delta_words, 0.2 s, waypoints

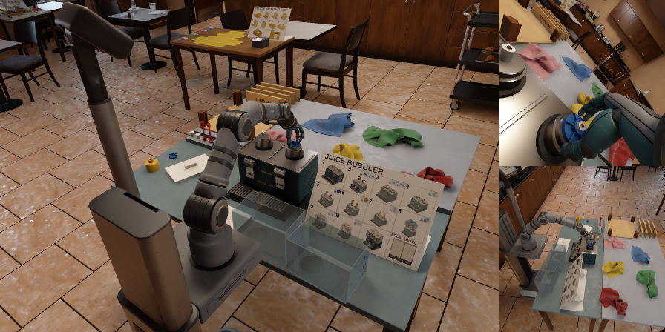R 132 772 1314, 4 100 -1, 60 -2 80, 51, tips 13 6 104, 18 70 106, 3 70 105. Base. Camera 1005, -4 55 83, 100 7 0

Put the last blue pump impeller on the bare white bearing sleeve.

R right 0 open 3t500500500i500502500m500503500 B500500500
